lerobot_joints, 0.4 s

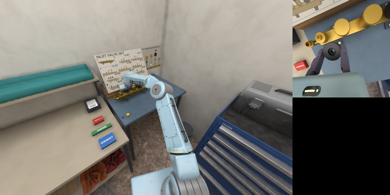R joints 6 58 44 57 145 -54 37, 808 161 957, 51 13 -85, 25 -97 0, 43. Torso joints 464. Head -13 38. Camera 24 165 1464, 76 -18 -62, -23 -97 0
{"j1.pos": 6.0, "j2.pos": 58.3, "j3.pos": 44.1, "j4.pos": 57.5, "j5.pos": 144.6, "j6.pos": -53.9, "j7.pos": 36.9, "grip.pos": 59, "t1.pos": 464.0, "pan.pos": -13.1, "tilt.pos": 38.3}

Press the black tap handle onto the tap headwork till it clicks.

{"j1.pos": -1.9, "j2.pos": 66.8, "j3.pos": 53.9, "j4.pos": 35.7, "j5.pos": 142.2, "j6.pos": -69.2, "j7.pos": 35.4, "grip.pos": 46, "t1.pos": 464.1, "pan.pos": -13.1, "tilt.pos": 38.2}
